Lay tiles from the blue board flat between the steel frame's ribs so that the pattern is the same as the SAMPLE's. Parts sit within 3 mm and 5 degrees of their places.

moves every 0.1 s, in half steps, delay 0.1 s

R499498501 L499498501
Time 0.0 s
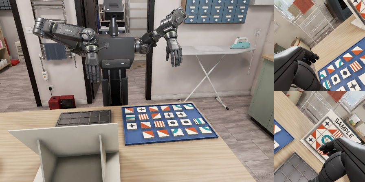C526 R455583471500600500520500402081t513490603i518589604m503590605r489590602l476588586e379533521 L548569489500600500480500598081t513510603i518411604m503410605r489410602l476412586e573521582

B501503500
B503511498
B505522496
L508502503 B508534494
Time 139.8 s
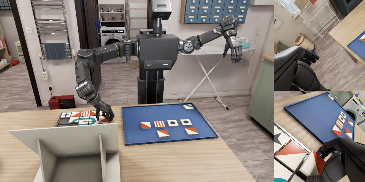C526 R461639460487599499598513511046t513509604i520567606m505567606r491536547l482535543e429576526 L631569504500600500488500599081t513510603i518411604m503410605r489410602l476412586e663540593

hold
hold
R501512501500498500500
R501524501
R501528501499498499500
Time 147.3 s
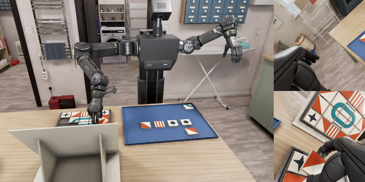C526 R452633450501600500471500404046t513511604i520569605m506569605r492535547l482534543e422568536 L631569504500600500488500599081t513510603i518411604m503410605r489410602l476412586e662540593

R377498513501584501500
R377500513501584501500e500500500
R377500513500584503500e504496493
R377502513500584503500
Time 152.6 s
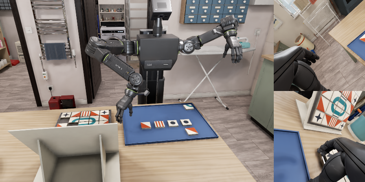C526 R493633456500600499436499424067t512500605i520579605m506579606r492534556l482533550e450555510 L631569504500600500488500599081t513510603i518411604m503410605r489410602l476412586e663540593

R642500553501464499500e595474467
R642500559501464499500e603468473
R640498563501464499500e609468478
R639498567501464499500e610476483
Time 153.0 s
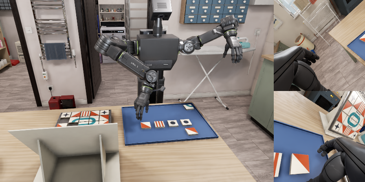C526 R519633465500600500454500411067t512500605i520579605m506579606r492534556l482533550e470549504 L631569504500600500488500599081t513510603i518411604m503410605r489410602l476412586e662540593

R637498574501464499500e619472491
R636500579500464500500e619478497
R638500583499464499500e617486501
R636500587500464497500e609500504
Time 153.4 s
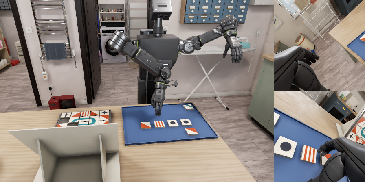C526 R542633477499600500473500404067t512500605i520579605m506579606r492534556l482533550e489545503 L631569504500600500488500599081t513510603i518411604m503410605r489410602l476412586e663540593

R636502590501464499500e605514505
R635504594501464499500e592546498
R633506596501464499500e581580493
R623510591501464499500e571588494
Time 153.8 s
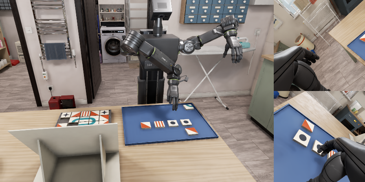C526 R561634489499600500490500400067t512500605i520579605m506579606r492534556l482533550e502547503 L631569504500600500488500599081t513510603i518411604m503410605r489410602l476412586e662540593

R611518582500466497500e572576504
R587532563500470497500e562566508
R561544546499478499500e547564507
R534538528499486499500e527546504
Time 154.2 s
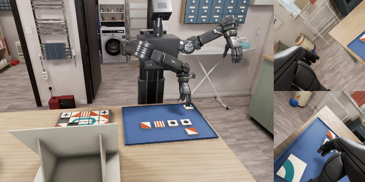C526 R580636503499600500509500400067t512500605i520579605m506579606r492534556l482533550e514560503 L631569504500600500488500599081t513510603i518411604m503410605r489410602l476412586e662540593

hold
hold
R499502501
hold
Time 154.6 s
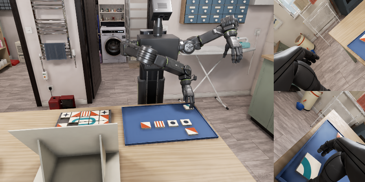C526 R585641506500600500515500401067t512500605i520579605m506579606r492534556l482533550e517565504 L631569504500600500488500599081t513510603i518411604m503410605r489410602l476412586e662540593

hold
R501514501t500505500i500494500m500495500
R501528501500498500500t500510500i500488500m500489500e501530499
R501532501t500511500m500488500e501534499
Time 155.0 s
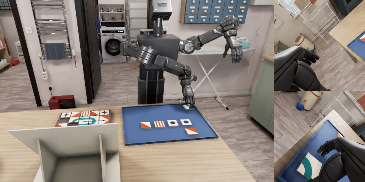C526 R585643506500600500515500401062t513502605i520576605m506577606r492534556l482533550e518566504 L631569504500600500488500599081t513510603i518411604m503410605r489410602l476412586e662540593

R500524500t500508500i500495500m500495500e497528497
R499512501t500503500i500497500m500497500
Rt500501500i500498500m500498499
Rt501506500i500496500m500495499r500500498l501500498
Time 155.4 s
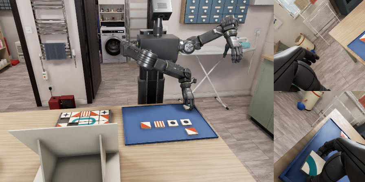C526 R586646506500600500516500401048t512508605i520568605m506569606r492534556l482533550e518570504 L631569504500600500488500599081t513510603i518411604m503410605r489410602l476412586e662540593

Rt501511499i499494500m500494499
Rt501512499r500500497
R499498501t501513499i499493500m499494499l501500498
R499486501i500493499m499493499r500500498
R496472501r500500498l500500498e497474500
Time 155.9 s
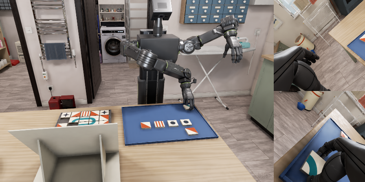C526 R586646506500600500516500401046t513509605i520567606m505568605r492534553l483533548e518570504 L631569504500600500488500599081t513510603i518411604m503410605r489410602l476412586e662540593

R479450496r500500498l500500498e482452496
R456438490e459438490
R422440479t500513499m500494499r500500498l500500498e425440482
R394454471e411420488
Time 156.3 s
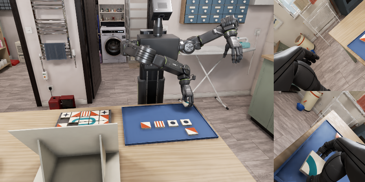C526 R582639505500600500516500401046t513509605i520567605m505567605r492534551l483533546e515565503 L631569504500600500488500599081t513510603i518411604m503410605r489410602l476412586e662540593

R370470461e400406496
R354480457501502501500r499501498l500501499e385414502
R346486454e367438503
R343490454503504500500e352462508
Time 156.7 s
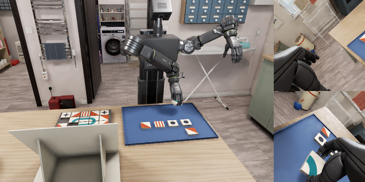C526 R559634498500600500516500401046t512509605i520567605m505567605r492535548l482534544e494549502 L631569504500600500488500599081t513510603i518411604m503410605r489410602l476412586e662540593

R341496455e343478516
R341498455504502501500
R343498457r500501499l500501499e318520542
R344498455503502503500e309552556
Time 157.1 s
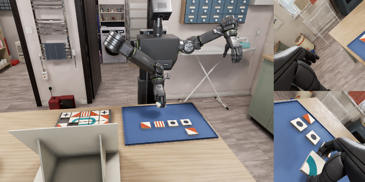C526 R534633490500600501515501401046t512509605i520567605m505567605r491535548l482534544e467547505 L631569504500600500488500599081t513510603i518411604m503410605r489410602l476412586e663540593

R346500457504502501500e304574576
R344500455e317586597
R343500457e339586614
R341500455501502501500
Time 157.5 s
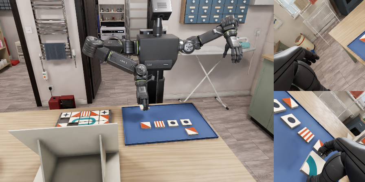C526 R510633482500600504515503401046t512509605i520567605m505567605r491536547l482535543e437559519 L631569504500600500488500599081t513510603i518411604m503410605r489410602l476412586e663540593

R341500455503502503500e396554616
R343500454504502501500
R346500454504502501500
R346498454504502501500
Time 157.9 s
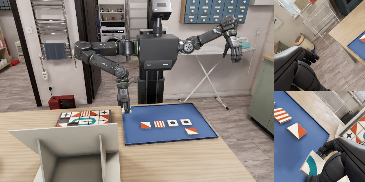C526 R484633475500600506514506401046t512509605i520567605m505567605r491536547l482535543e421567537 L631569504500600500488500599081t513510603i518411604m503410605r489410602l476412586e663540593

R346498454
R346498454504502501500
R346500454504502501500
R346500454504502501500
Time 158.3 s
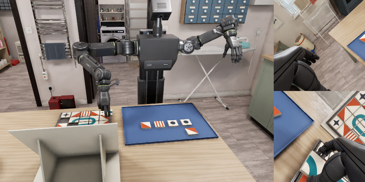C526 R459633467500600509513509401046t512509605i520567605m505567605r491536547l482535543e416570548 L631569504500600500488500599081t513510603i518411604m503410605r489410602l476412586e663540593

R344500455506502503500
R347502455e504496493
R358506458506500503500e508494480
R374510462e513494467
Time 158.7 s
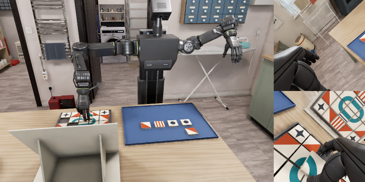C526 R438634460500599512512512401046t512509605i520567605m505567605r491536547l482535543e416570549 L631569504500600500488500599081t513510603i518411604m503410605r489410602l476412586e663540593

R402520471503500503500e514498466
R431526479
R460522489500502503500
hold
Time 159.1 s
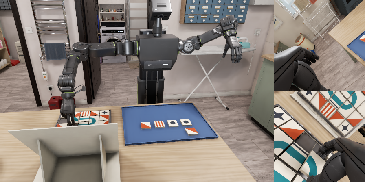C526 R422637455499599514512514402046t512509605i520567605m505567605r491536547l482535543e418570544 L630569504500600500488500599081t513510603i518411604m503410605r489410602l476412586e663540593

hold
R501500501
hold
hold
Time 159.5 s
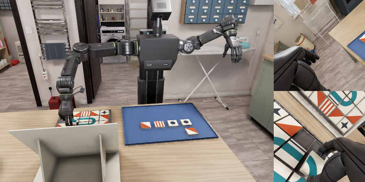C526 R420639455499599513511514402046t512509605i520567605m505567605r491536547l482535543e418570543 L630569504500600500488500599081t513510603i518411604m503410605r489410602l476412586e663540593

hold
hold
R503498503
R506498503
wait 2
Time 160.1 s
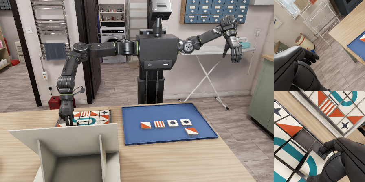C526 R421639455498599514511514402046t512509605i520567605m505567605r491536547l482535543e418570543 L630569504500600500488500599081t513510603i518411604m503410605r489410602l476412586e663540593

hold
hold
R499512501
R500524500
R500528500500502500500
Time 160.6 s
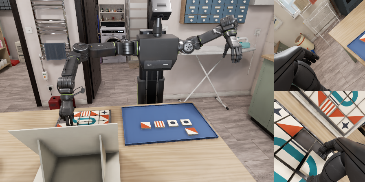C526 R421640455498599514511514402046t512509605i520567605m505567605r491536547l482535543e418571542 L631569504500600500488500599081t513510603i518411604m503410605r489410602l476412586e663540593

R501522501
hold
hold
hold
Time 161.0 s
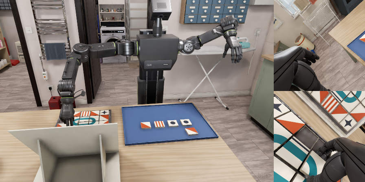C526 R421643455499599513510513401046t512509605i520567605m505568605r491536547l482535543e419571542 L631569504500600500488500599081t513510603i518411604m503410605r489410602l476412586e663540593

R500502503t501510499i499495499m501495499
Rt500503500i500498500m500498500
Rt500499500i500501500m500501500
Rt500499500i500501500
R500492503t500498500i500502500m500502500
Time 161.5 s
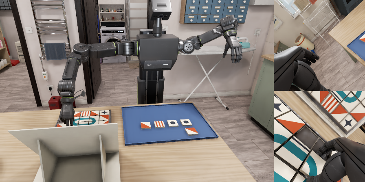C526 R421644455499599513510513401048t512508605i520568605m505568605r491536547l482535543e419571541 L631569504500600500488500599081t513510603i518411604m503410605r489410602l476412586e663540593

R504478501t500498500i500502500m500503500
R523460503t500494500i500507500m500507500r500500501l500500501
R547448504497500500500t500492500i500510500m500510500r500499504l501498502
R585452508494500500500t500494500m500508500r500499503l500498504
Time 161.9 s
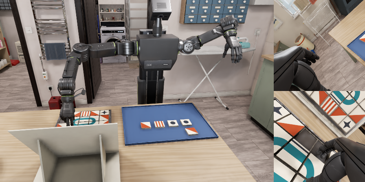C526 R422640455499599514510514401056t512504605i520573605m505573605r491535548l482535543e419571542 L630569504500600500488500599081t513510603i518411604m503410605r489410602l476412586e663540593

R615462509493500499500m500504500r500499506l500499503
R644474511493500499500l500500502
R658484511492500497500l500500501
R668490512490500499500r500500502l500500501
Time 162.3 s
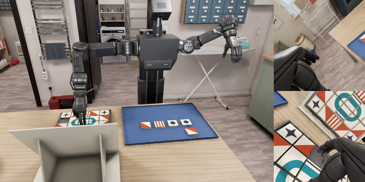C526 R441634456498600510510510401067t512499605i520579605m505579605r492534554l482533547e418569544 L631569504500600500488500599081t513510603i518411604m503410605r489410602l476412586e663540593

R671494512490500499500l500500501
R671496512492500497500l501500501
R671498512494502497500l501500501e546486422
R671498512494502497500l500500501e558486414
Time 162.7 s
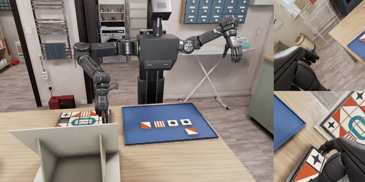C526 R468634457499600505510505401067t512499605i520579605m505579605r492534555l482533548e421568538 L631569504500600500488500599081t513510603i518411604m503410605r489410602l476412586e662540593

R671498512494502497500l500500502e569486408
R671500512e584488404
R671500512496500499500
R670502513496500499500
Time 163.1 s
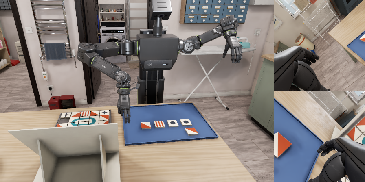C526 R496634459500600502509502400067t512499605i520579605m505579605r492534555l482533550e431566523 L631569504500600500488500599081t513510603i518411604m503410605r489410602l476412586e663540593

R668506512e616502412
R657512512e620506422
R640518509499500499500
R609532509
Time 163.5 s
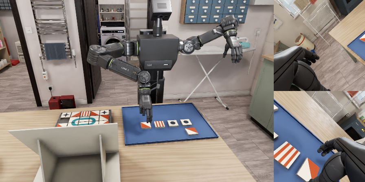C526 R522635460500600501509501400067t512499605i520579605m505579605r492534555l482533550e449566509 L631569504500600500488500599081t513510603i518411604m503410605r489410602l476412586e662540593

R578544507
R542538505
R518524504
hold
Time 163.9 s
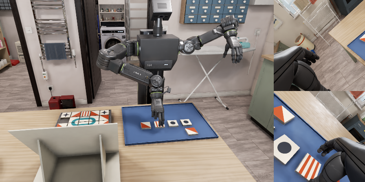C526 R535641461500600501509501400067t512499605i520579605m505579605r492534555l482533550e463570502 L631569504500600500488500599081t513510603i518411604m503410605r489410602l476412586e662540593

hold
R499498501
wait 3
R494498500
hold
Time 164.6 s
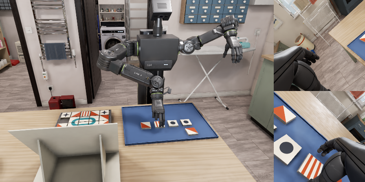C526 R536642461500600500509500400067t512499605i520579605m505579605r492534555l482533550e464571502 L631569504500600500488500599081t513510603i518411604m503410605r489410602l476412586e662540593

hold
hold
hold
R499514501t501504500i500494500m500494500
R497528500t501510500i500488500m500489500
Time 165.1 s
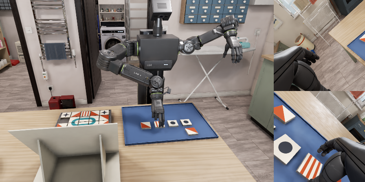C526 R535642461500600500509500400067t512499605i520579605m505579605r492534555l482533550e463571502 L631569504500600500488500599081t513510603i518411604m503410605r489410602l476412586e662540593

R499532501t500510500i500488500m500488500
R499524501t500509500i500495500m500495500
Rt500503500i500497500m500497500
Rt500501500
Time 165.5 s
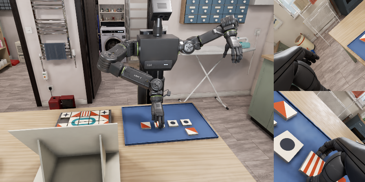C526 R535646461500600501509501400048t512508605i520568605m505568605r492534555l482533550e464574502 L631569504500600500488500599081t513510603i518411604m503410605r489410602l476412586e662540593

Rt501505500i499495500m500496499r500500499l500500499
Rt501511499i499494500m500494499r500500497l501500498
hold
R497498503t501512499i500493499m500494499l501500498
R499488501m500493499r500500498l500500498e501486499
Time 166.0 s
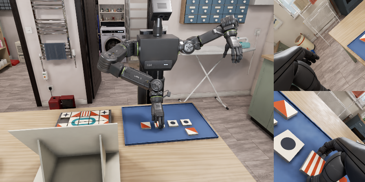C526 R535646461500600500509500400046t513509605i520567605m506567605r492534553l482533548e464574502 L631569504500600500488500599081t513510603i518411604m503410605r489410602l476412586e662540593

R494472500r500500498
R477450497t500512499r500500498l500500498
R452436495
R417440488r500500498l500501498
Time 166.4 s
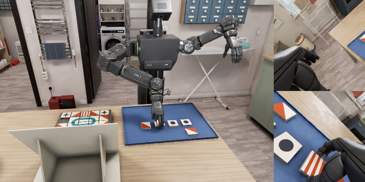C526 R534642460500600500509500400046t513508605i520567605m506567605r492534551l482533546e461570503 L631569504500600500488500599081t513510603i518411604m503410605r489410602l476412586e662540593

R384452483e404468548
R357470477e396476560
R340480474503498500500t501513499m499494499r500501498l500501498
R333488472504498501500
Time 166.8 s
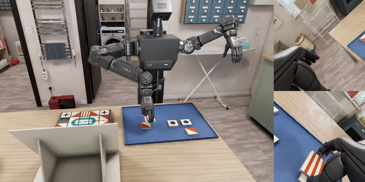C526 R519635458500600500509500400046t513509605i520567605m506567605r492534549l482534544e449566509 L631569504500600500488500599081t513510603i518411604m503410605r489410602l476412586e662540593

R330492472504498501500
R330496472506500500500
R330498472507500501500e435504568
R330498472507500501500r500501499e449502560
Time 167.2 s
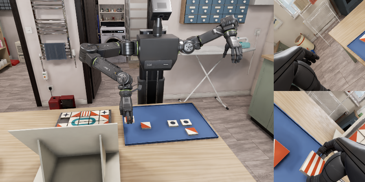C526 R488633452500600503510503401046t513509605i520567605m505567605r492535548l482535543e430567524 L631569504500600500488500599081t513510603i518411604m503410605r489410602l476412586e663540593

R330498472507500501500e459502552
R330500472507498501500e469506543
R333502472508498503500e482508524
R346506474508498503500
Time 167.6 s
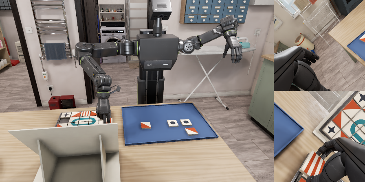C526 R464634448500600507511507401046t513509605i520567605m505567605r492536547l482535543e425567531 L631569504500600500488500599081t513510603i518411604m503410605r489410602l476412586e663540593

R363510476508500503500
R391520482507500501500
R422526488
R455524495
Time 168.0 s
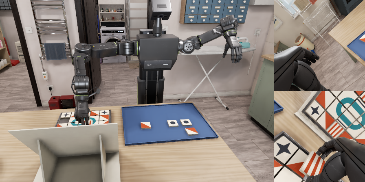C526 R441635444499599513511513401046t513509605i520567605m505567605r492536547l482535543e424569532 L630569504500600500488500599081t513510603i518411604m503410605r489410602l476412586e663540593

hold
R493504501500500503500
hold
hold
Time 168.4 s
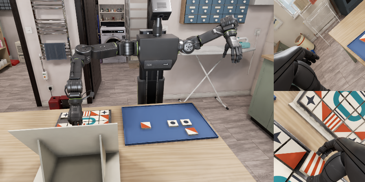C526 R435639443499599514511514402046t513509605i520567605m505567605r492536547l482535543e425571531 L631569504500600500488500599081t513510603i518411604m503410605r489410602l476412586e663540593

hold
R501498501
hold
R504498501
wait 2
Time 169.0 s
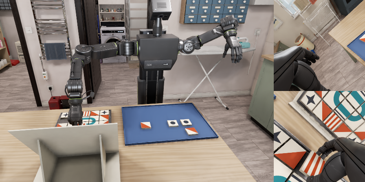C526 R435639443498599514511514402046t513509605i520567605m505567605r492536547l482535543e425571531 L631569504500600500488500599081t513510603i518411604m503410605r489410602l476412586e663540593

R503498503
hold
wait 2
R501512501500498500500
R500524500
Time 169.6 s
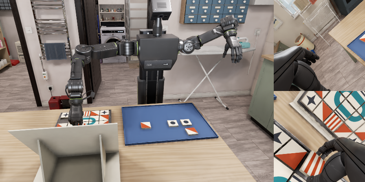C526 R436639443498599514511514402046t513509605i520567605m505567605r492536547l482535543e425571531 L631569504500600500488500599081t513510603i518411604m503410605r489410602l476412586e663540593

R500528500
R501522501
R501512501
hold
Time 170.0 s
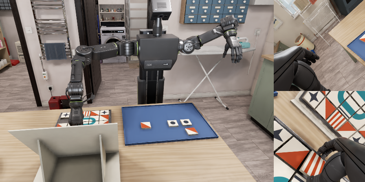C526 R436643443498599514512514402046t513509605i520567605m505567605r492536547l482535543e426572530 L631569504500600500488500599081t513510603i518411604m503410605r489410602l476412586e663540593

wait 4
R499500504
hold
hold
R499502504t500506500i499497500m500497500
Rt500499500i500499500m500499500
